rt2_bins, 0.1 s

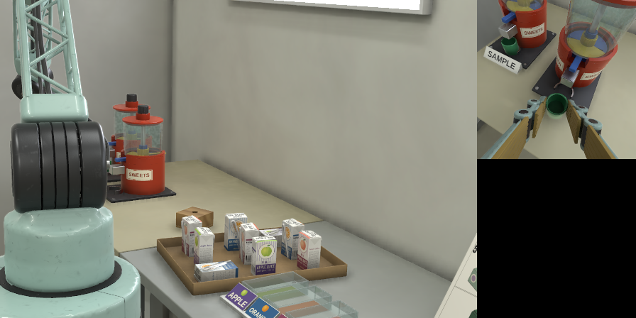R 826 530 76, 54 -14 -83, -23 -97 2, 43. Base. Camera -869 -736 625, 88 41 -23, 43 -90 3

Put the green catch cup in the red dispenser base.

0 129 128 127 128 128 127 206 128 128 128
